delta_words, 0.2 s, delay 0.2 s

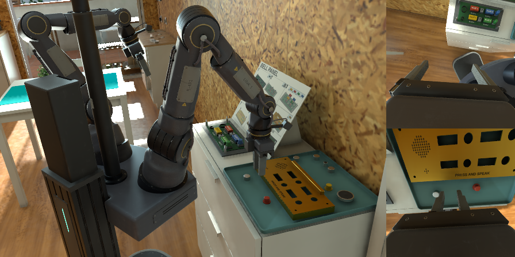R 174 604 949, 0 100 1, 24 1 -97, 30. L -225 369 1387, 29 95 10, 31 0 -95, 110. Base. Camera 1493, -3 43 90, 100 7 0

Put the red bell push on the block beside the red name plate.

R right 8 down 7 near 77 tipnear 1 L right 0 tipaway 0 B500500500
